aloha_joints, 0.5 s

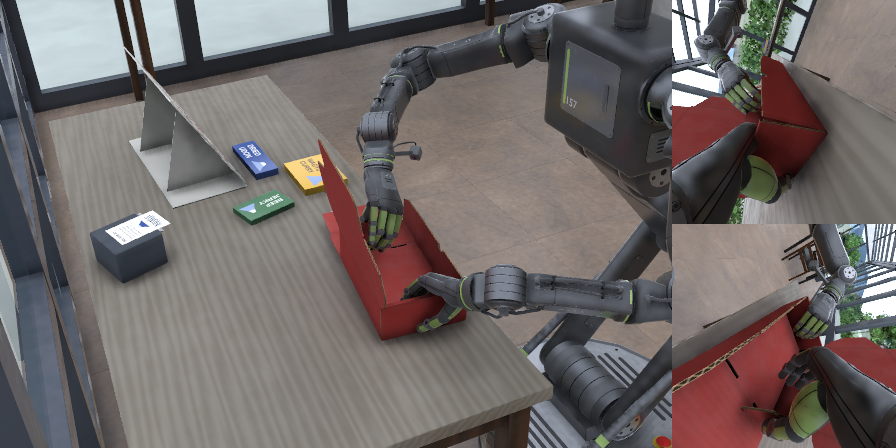R joints 62 43 -74 100 78 -47 -56, 516 -96 67, 48 1 -88, -10 99 -4, 56, tips 17 4 124, 22 77 126, 4 74 126, -14 78 124, -29 99 105. L joints 27 35 -31 92 83 -55 -87, 521 132 20, 52 -22 -83, 9 98 -20, 5, tips 11 -36 123, 20 -55 123, 3 -56 126, -12 -60 121, -28 -61 109. Torso joints 388. Base. Camera 1037 1165 975, -28 -80 -54, -93 37 -7
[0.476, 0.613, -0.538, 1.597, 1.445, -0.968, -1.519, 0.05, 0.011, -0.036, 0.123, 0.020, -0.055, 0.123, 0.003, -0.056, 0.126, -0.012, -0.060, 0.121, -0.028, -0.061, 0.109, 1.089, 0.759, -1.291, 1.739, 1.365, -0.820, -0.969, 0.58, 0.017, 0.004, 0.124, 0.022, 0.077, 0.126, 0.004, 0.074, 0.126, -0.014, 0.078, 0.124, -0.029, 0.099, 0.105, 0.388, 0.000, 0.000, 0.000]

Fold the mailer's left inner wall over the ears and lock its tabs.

[0.452, 0.597, -0.545, 1.556, 1.453, -0.951, -1.585, 0.00, 0.016, -0.046, 0.120, 0.020, -0.053, 0.123, 0.004, -0.049, 0.123, -0.012, -0.060, 0.120, -0.027, -0.060, 0.109, 1.090, 0.904, -1.215, 1.993, 1.148, -0.888, -0.396, 1.00, 0.015, -0.011, 0.124, 0.021, 0.104, 0.125, 0.004, 0.104, 0.126, -0.013, 0.105, 0.122, -0.028, 0.104, 0.102, 0.387, 0.000, 0.000, 0.000]
